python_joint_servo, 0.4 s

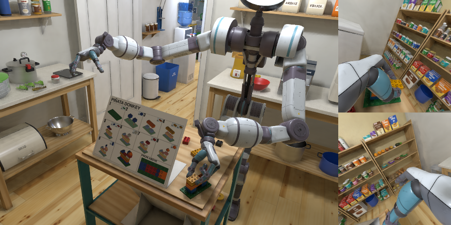R joints 14 65 21 88 83 -51 44, 679 -692 1201, 52 62 -59, 77 -64 0, 119, tips 21 -14 152, 30 130 154, 6 130 155. L joints 50 18 -57 90 -19 -83 144, 827 39 937, 78 -26 -57, -32 -95 0, 13, tips 24 -35 153, 24 -80 155, 9 -56 78. Torso joints 548. Base. Camera 1573 312 1628, -78 -43 -45, -51 86 6
right.servo_j([0.244, 1.138, 0.370, 1.538, 1.451, -0.899, 0.777])
right.gripper.move(0.119)
right.move_thumb(0.021, -0.014, 0.152)
right.move_index(0.030, 0.130, 0.154)
right.move_middle(0.006, 0.130, 0.155)
left.servo_j([0.881, 0.318, -0.996, 1.574, -0.334, -1.447, 2.519])
left.gripper.move(0.013)
left.move_thumb(0.024, -0.035, 0.153)
left.move_index(0.024, -0.080, 0.155)
left.move_middle(0.009, -0.056, 0.078)
torso.move(0.548)
base.move(0.000, 0.000, 0.000)

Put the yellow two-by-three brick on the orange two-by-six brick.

right.servo_j([0.252, 1.142, 0.364, 1.536, 1.452, -0.898, 0.778])
left.servo_j([0.890, 0.314, -1.031, 1.542, -0.363, -1.443, 2.531])
left.gripper.move(0.000)
left.move_thumb(0.023, -0.055, 0.147)
left.move_index(0.026, -0.060, 0.148)
torso.move(0.547)
